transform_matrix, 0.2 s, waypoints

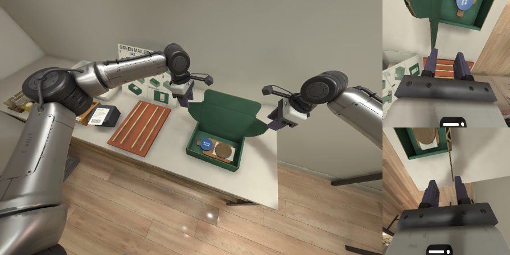R 582 -190 1075, -1 19 -98, 100 -6 -2, 36. L 584 159 1073, -3 -18 -98, -100 6 1, 36. Base. Head 18 58. Camera 226 22 1471, 50 16 -85, 31 -95 0
right matrix: 0.064 0.998 -0.007 0.582 0.980 -0.061 0.191 -0.190 0.190 -0.019 -0.982 1.075; gripper: 0.036
left matrix: -0.060 -0.998 -0.026 0.584 -0.982 0.063 -0.176 0.159 0.178 0.015 -0.984 1.073; gripper: 0.036
base: 0.000 0.000 0.000
head: 0.315 1.012

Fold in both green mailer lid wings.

right matrix: 0.065 0.998 -0.012 0.594 0.976 -0.061 0.208 -0.186 0.206 -0.025 -0.978 1.074
left matrix: -0.059 -0.998 -0.029 0.614 -0.979 0.064 -0.195 0.152 0.197 0.017 -0.980 1.075
